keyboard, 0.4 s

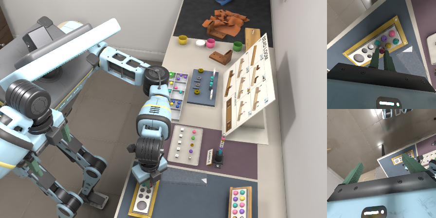R -291 694 478, 0 100 0, 42 0 91, 110. L -41 994 560, 0 100 0, 83 0 55, 14. Base. Camera 1031, 0 73 68, 100 0 0

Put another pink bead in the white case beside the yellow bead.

L> f8 x4
